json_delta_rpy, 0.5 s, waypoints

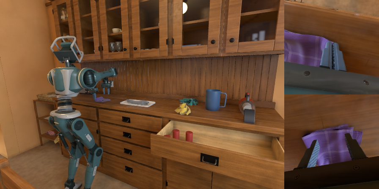R 513 29 261, 0 1 -100, 8 -100 -1, 56. L 380 85 217, -1 -14 -99, 6 99 -14, 2. Base. Camera -851 -1266 599, 85 50 -20, 50 -87 -3

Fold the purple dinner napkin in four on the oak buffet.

{"right": {"position": {"x": -5.3, "y": -41.0, "z": -3.8}, "rotation": {"roll": -0.2, "pitch": 0.2, "yaw": 14.4}}, "left": {"position": {"x": 0.0, "y": 0.0, "z": -0.1}, "grip": 0.00}}
